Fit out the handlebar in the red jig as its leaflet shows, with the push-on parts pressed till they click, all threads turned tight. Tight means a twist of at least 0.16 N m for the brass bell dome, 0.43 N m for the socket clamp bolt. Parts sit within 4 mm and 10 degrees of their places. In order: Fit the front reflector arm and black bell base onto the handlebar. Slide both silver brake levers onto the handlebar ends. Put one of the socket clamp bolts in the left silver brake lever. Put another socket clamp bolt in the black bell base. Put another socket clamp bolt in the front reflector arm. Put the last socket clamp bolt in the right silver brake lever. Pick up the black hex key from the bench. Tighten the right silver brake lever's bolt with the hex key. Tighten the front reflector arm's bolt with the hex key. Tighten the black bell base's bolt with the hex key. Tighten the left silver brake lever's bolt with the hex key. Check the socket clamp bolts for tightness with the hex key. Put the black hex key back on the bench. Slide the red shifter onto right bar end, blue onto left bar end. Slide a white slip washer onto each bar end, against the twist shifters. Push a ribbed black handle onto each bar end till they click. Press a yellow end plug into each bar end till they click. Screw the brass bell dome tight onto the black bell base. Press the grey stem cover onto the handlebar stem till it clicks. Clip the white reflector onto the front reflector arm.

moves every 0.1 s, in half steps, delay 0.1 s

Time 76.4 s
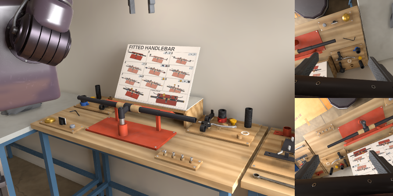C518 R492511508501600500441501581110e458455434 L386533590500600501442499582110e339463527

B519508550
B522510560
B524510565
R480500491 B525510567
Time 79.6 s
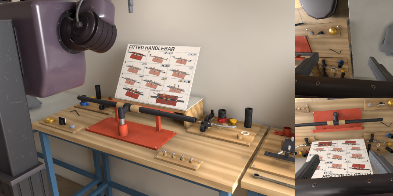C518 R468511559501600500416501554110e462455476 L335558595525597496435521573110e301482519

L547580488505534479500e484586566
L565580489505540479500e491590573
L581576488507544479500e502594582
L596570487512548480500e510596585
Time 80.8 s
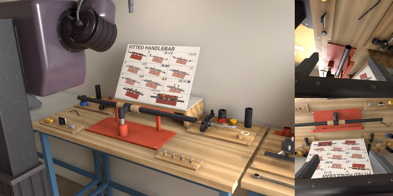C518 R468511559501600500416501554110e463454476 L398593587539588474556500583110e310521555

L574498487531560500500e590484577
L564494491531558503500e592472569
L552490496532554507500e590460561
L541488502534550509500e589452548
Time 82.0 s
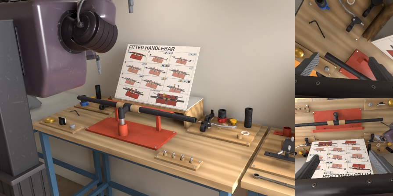C518 R468511559501600500416501554110e462455476 L419585595506599511599495491110e342495569

L497488511513512507500e545480506
L497492506507508504500e540486506
L497496500503504503500
L499498499501502501500
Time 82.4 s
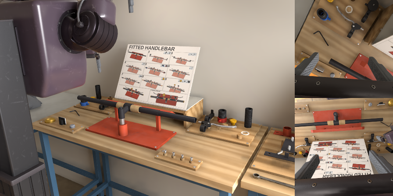C518 R468511559501600500416501554110e462454476 L418583597503599517599499484110e344491569

L499500496
hold
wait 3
L499500493
L497500491
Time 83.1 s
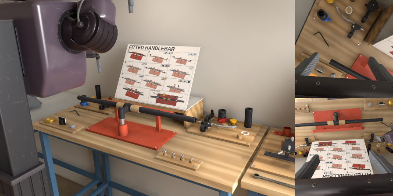C518 R468511559501600500416501554110e462455476 L418583597503599517599500484110e344491569

L497500491
hold
hold
R507514487499494501500 L504506501500502500460
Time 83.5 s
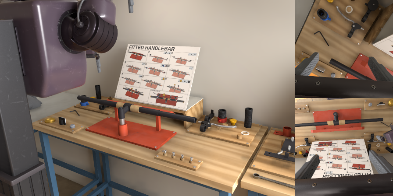C518 R468511559501600500416501554110e462455476 L418583597503599517599500484110e344491569

R516522482499484501500e514512520 L513516510503506500460
R531532472499468501500 L524528522503512500460
R547542462497454503500 L535540533503518500500
R563552456497440503500 L545554546504524499500e573544529
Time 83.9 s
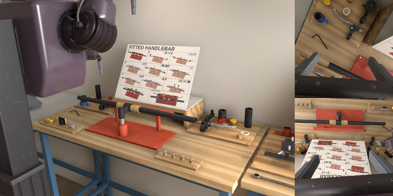C518 R473515555501600499407501538110e471453470 L422587601504598518597500477108e350493571

R573560451496428501500 L553564557506528497460e579554529
R574562447493424501500e552522513 L554568561507530496460e587554524
R574562444493422501500e559530521 L554568561507530496460e590564521
R576564446494422500500e555530516 L552570559506526497500e593570515
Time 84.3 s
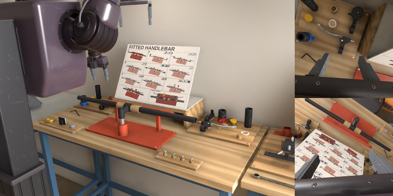C518 R489528546501600496401500484110e485454463 L434601614510597520590500457050e361503575

R577562444494422497500e551530515 L547570552506522497500
R577560444496422496500e552534513 L539564540504514499500
R576562446496422496500e555538511 L529560530504508499500
R577562447497422494500e555540508 L520550520
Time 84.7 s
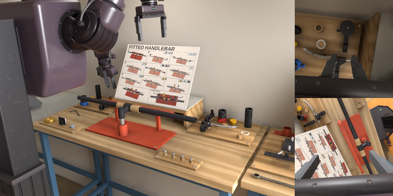C518 R506541535506600495428501430110e498459455 L444616626513597521583500445031e374513576

R578560449497420494500e557544504 L511538514
R576560449497420494500e558550499 L504526507500500500500e561556488
R574562450499422493500e562558492 L501516501e551552489
R576560451500422494500e564566485 L496510499
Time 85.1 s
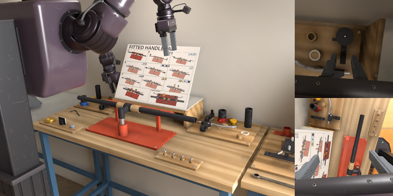C518 R523555524512599499481501402110e512469445 L448624629514597521582500443031e379519576

R574560453500422494500e558572482 L493504496
R574566461502424493500e551576486
R570572477502428493460e548582498
R559580509502442493460e542580534
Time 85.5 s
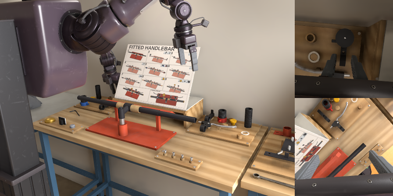C518 R538567517514599507532502405110e521482435 L448624630514597521583500444031e379520576

R546588542504458493460e530568571
R535590561504466493500e522564591
R529586570504470496460e514562601
R526588570504474496460
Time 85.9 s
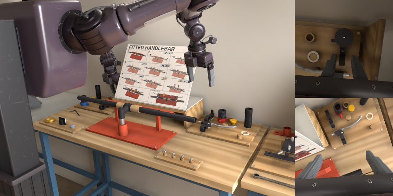C518 R551588525515598514566500425082e530501442 L449624630514597521583500444031e379520576

R526588570507474496460
R525586568507476496472
R523582564504478496500
R519576557503484497500e475570611
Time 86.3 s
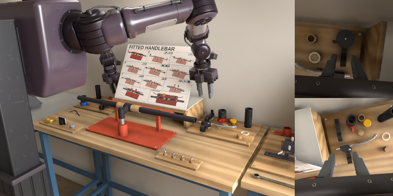C518 R559608540515597519579500438032e529510458 L448624630514597522583500444031e379520576

R514566545504492499500
R507556533
R503542525
R500528514
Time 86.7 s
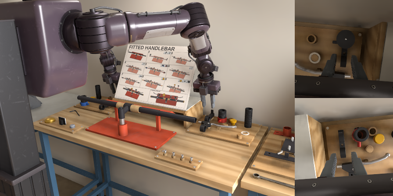C518 R563622549514597521582500443032e527519468 L448624631514597522583500444031e378520576

R497516506
R494508500
hold
R486504491499498501500
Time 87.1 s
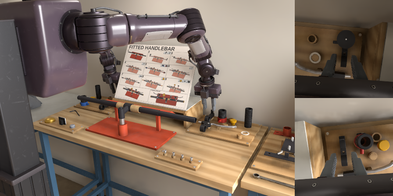C518 R565625552515596522581501442032e526521470 L448624631514596522583500444031e378520576

hold
R483506491 L495506486
R482514493 L496514487
R482524496499496501500 L496522487
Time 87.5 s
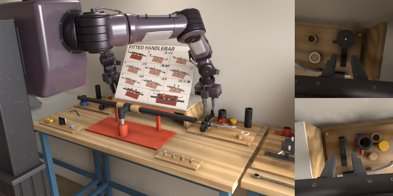C518 R565625552515596522581501442032e526521470 L448624631514597522583500444031e379520576

R480536497 L500538486
R480546497497496503500 L503550486496502501500
R479548495497494503500 L502550482496504501500
R475542497497494503500 L502542479
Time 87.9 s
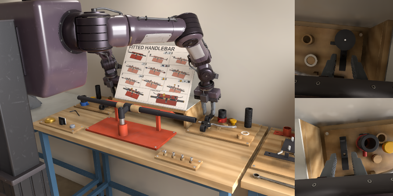C518 R565632553514597522582501443032e523527475 L449632631514597521583500444031e383526574

R472532491 L499532476
R466522491 L498524469496504501500
R463518488
R459516487497494506500 L498514460
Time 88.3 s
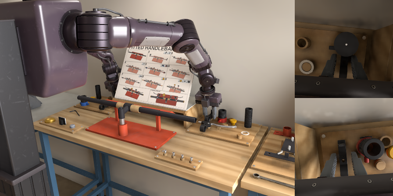C518 R566636554515596522582500443032e522530477 L450636633514597522583500445031e386529574

L498514460
R461512488497494506468 L498514460496506501468
hold
R459512490
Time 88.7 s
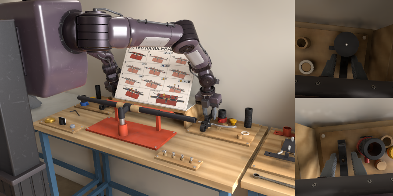C518 R566637554515596522582500443032e522530477 L450636633514597522583500445031e385529574

L498512463494506503500
hold
hold
L498512460
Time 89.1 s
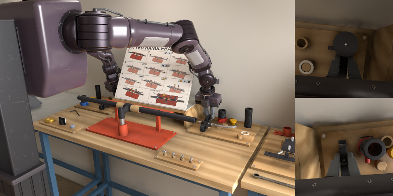C518 R566636554515597522582501443015e522530477 L450636633514597522583500445015e386529573

hold
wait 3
R459512487 L498512460
R456514487
R456514487 L498514458
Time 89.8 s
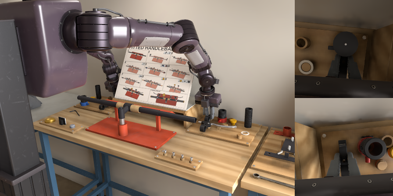C518 R565636554515597522582500443015e522529476 L450636633514597522583500445015e386529574

R456516487 L498516458
hold
hold
hold
R466504488 L499504462
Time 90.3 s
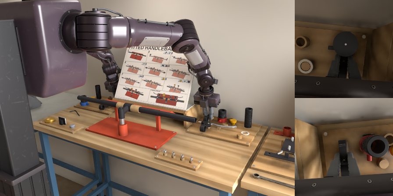C518 R564637554514597522582500443015e522529476 L450636632514597522583500445015e386529574

R469490488497496503500 L498490463
R478462486 L492462472499504501500
R478442477499496501500 L485442473499502501500
R478440452497498497500 L464440463500502503500
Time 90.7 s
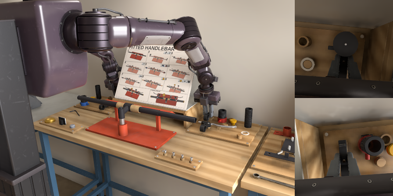C518 R565632554515596522582500443015e524526474 L450631632514597522583501445015e383525575

R471454425496498496500 L444452446501504504500
R470466406496498496500 L423466435501504507500
R477470394494498494500 L409472435503502509500
R486472385494500491500e514504434 L400472444506500509500e438496499
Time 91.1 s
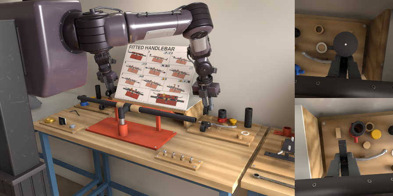C518 R560619538519596520583496444015e531515451 L437619622511596524582505443015e362513577

R483472385494500491500e509510429 L402472442506500509500e439500495
R477476388494500491500 L407476437506500509500e449492491
R469482396496500493500 L416482434504498507500
R460494410496502496500 L433492431503498506500
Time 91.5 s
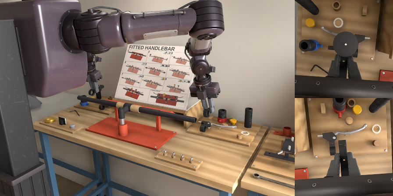C518 R556613514525595517582488444015e531516427 L417612609506596529582512444015e342511574

R456500429 L451500433
R458504449 L465506442
R465506461 L477508453
R475506471 L483506466
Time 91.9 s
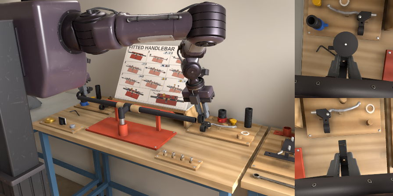C518 R546613500526595516582487444015e528518416 L407612596504595530582514444015e335512571

R485504481 L489504480
R490502490 L493502490
hold
hold
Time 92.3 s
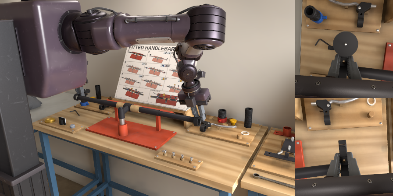C518 R544613497526595516582487444015e528519414 L406613592504595530582514444015e334513571

R499498499499498499500 L500500497
R497496500 L503500497503500500500
R497496503 L504500499
L501502499499500499500
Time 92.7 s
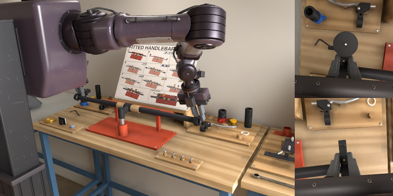C518 R544613498527595515582486445015e528518415 L407612592504595531582514444015e335513571

R496498501501500501500 L500504497
R493500501503500503500 L497504497500500497500
R493504498 L497504497500500497500
R493506496503500503500 L496504496499500499500
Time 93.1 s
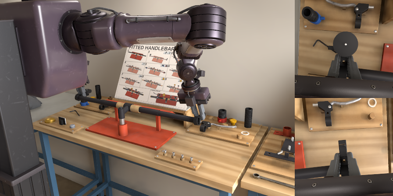C518 R544613499526595516582487445015e528518415 L408613592505595530582513444015e335513571

R493506496503500506500 L497504497496500496500
R490504496503500509500 L497502497494500491500
R490504496506500511500 L497502497494500489500
R492502494507500513500 L499500496494500489500
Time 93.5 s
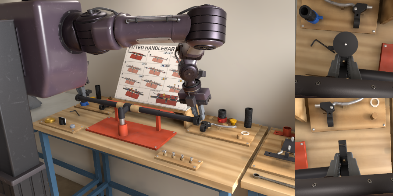C518 R543613500522596519583492444015e527519412 L408613592510596527582507444015e330514569

R493502493506500509500 L497500494494500491500
R496502493503500506500 L497500497497500494500
hold
L496500499499500499500
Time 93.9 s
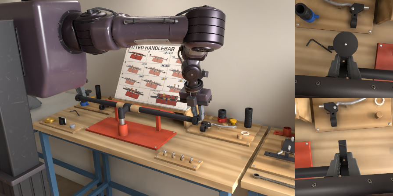C518 R543613500517596523583499444015e526520410 L408613592515596524583501444015e327515568

hold
hold
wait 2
L496500499
L494500503
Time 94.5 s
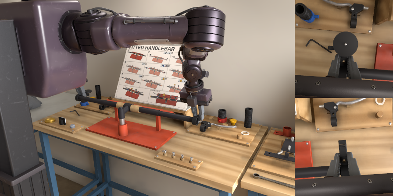C518 R543613500516596523583499444015e526520410 L408613592516596523583500444015e327515567

L493498504
hold
hold
R494502491 L499500496
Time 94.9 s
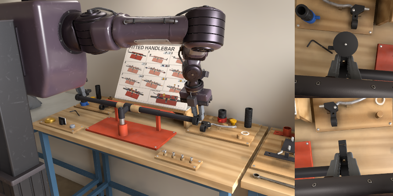C518 R543613500516596523583499444015e526520410 L408613593516596523583500444015e326515567

R486502497 L506500492
R474504505 L517500483e555490528
R455504519e520482570 L539500471
R436504532e524482585 L557502458
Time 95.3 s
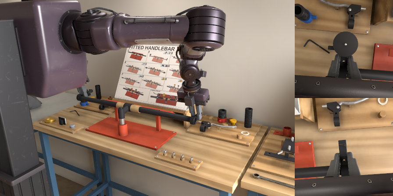C518 R538613503516596523583499444015e528519414 L413613589516596523583500444015e332513570

R420504541e526484604 L573502449
R412504547e521482613 L580500442
R412502544 L578500443
R419502540 L570500449
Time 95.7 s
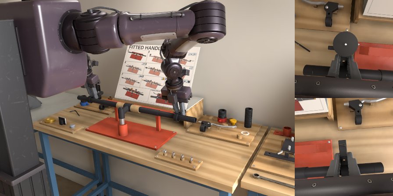C518 R522613514517596523583499444015e532516430 L430613578515596523583500444015e353512576

R430502532 L557500458
R443502525 L543500467
R453502518 L534500472
R457504514 L533500474
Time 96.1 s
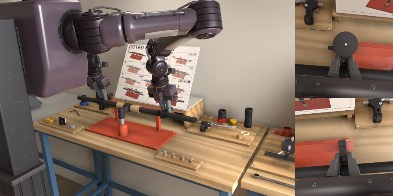C518 R511613522517596523583499444015e532515444 L441613570516596523583500444015e366513577

R459504512 L544500465
R450504518e489498566 L564500457
R440506522 L560500461
R452506514 L551500467501500499500
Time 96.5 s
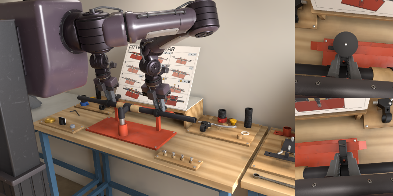C518 R505613526517596524583499444015e531514451 L452613562515596522582500443015e377514576

R462506507 L540500472e560506484
R472506500 L531500478
L521500485
L513500490
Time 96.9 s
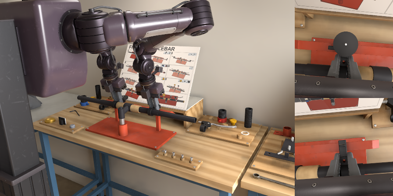C518 R500613529517596524583499444015e530514458 L460613556515596523582500443015e390514572

R487506490 L504500496
hold
hold
hold
L496500499
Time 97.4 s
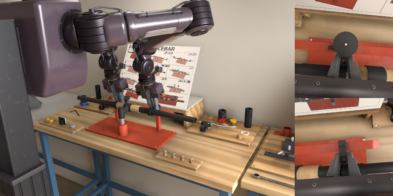C518 R500613529517596524583499444015e530514458 L461613556515596523583501444015e392515572

hold
hold
hold
L496500499500500500510
L496500499500500500509
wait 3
R489506489499498501500
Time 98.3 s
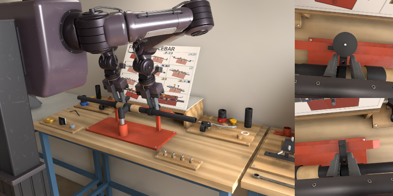C518 R500613530517596524583499444015e530514458 L461613556515596523582500443024e392515572

hold
hold
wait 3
L493500496
hold
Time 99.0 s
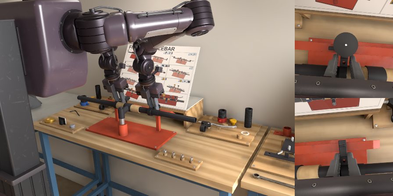C518 R500613530517596524583500444015e530514458 L461613556515596523582500443024e391515572

hold
hold
L496490496
L496478496
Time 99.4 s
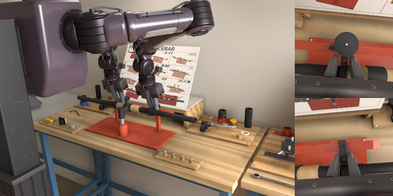C518 R500613530517596524583500444015e530514458 L461612556515596523582501443024e391514572

L492460494
L484446496501500499500
L467452509503500497500
R489506489 L450466529507500496500
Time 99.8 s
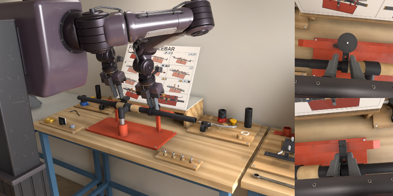C518 R500613530516596525583500444015e530514458 L458602557516596524582500443024e386509573

R482506493 L433482549510500493500
R473506498 L421492560511500492500
R460504508 L414496567514500492500e394504509
R452504514 L411496570514498492500e387504499
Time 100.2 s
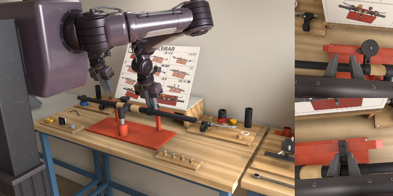C518 R498613531517596524583500444015e529514460 L445600568521593531582500443024e370507576

R455504511 L413498571514498492500
R463504505 L420502573511500492500
R472504500 L441518580509500494500
R477504497 L465536584507500496511
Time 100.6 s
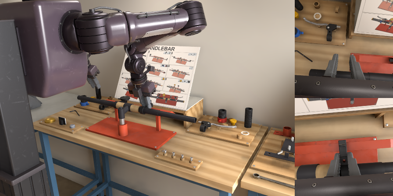C518 R491613536517595524583499444015e526515469 L427601588527588540583500444024e337511572

R482506493 L489552583e508522506
L503562575503502500500
L508564557
L507560541
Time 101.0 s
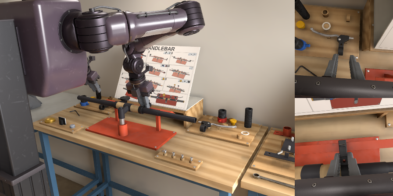C518 R490613536517596524583500444015e525515470 L426613605528587542582501443034e337516572

R490504487 L504552527
L503542517
L501528510
L501516504
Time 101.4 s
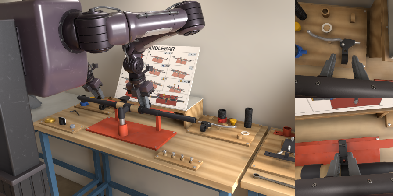C518 R490613536517596524583500444015e525515470 L427622610528587542582501443035e340519573

hold
hold
hold
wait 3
L497500497
